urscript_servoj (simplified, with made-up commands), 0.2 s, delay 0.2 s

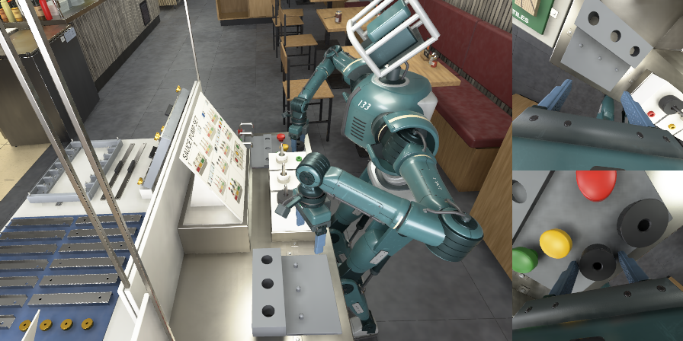R joints 82 85 -115 132 66 -67 85, 276 -334 29, 0 0 -100, -54 -84 0, 73. L joints 110 91 -94 121 -82 104 -129, 323 411 251, 0 1 -100, 35 -94 -1, 90. Torso joints 424. Base. Camera 418 992 913, 4 -79 -61, -100 0 -6
right: servoj([1.4334, 1.4778, -2.0133, 2.2974, 1.1462, -1.1611, 1.4829])
right: rq_move(85)
left: servoj([1.9208, 1.5932, -1.6376, 2.1055, -1.4347, 1.8208, -2.2587])
left: rq_move(46)
set_torso([0.424])
set_base([0.000, 0.000, 0.0000])

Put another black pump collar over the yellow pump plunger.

right: servoj([1.4309, 1.4775, -2.0135, 2.2896, 1.1552, -1.1525, 1.4726])
right: rq_move(178)
